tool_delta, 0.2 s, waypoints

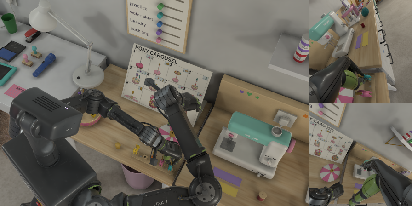R 126 968 719, 0 100 0, 72 0 69, 96, tips 15 -12 123, 21 106 124, 4 106 125, -13 107 122, -28 104 102. L 112 1293 692, 0 100 0, -100 0 -2, 0, tips 15 -37 124, 16 -53 126, 7 -44 67, -10 -41 59, -22 -40 54. Base. Camera 1329, 2 78 62, 100 -3 0

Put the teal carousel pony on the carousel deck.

R500500500500500500500 L499500484t501494498i501506498m500500499r500500500l500500500 B500500500
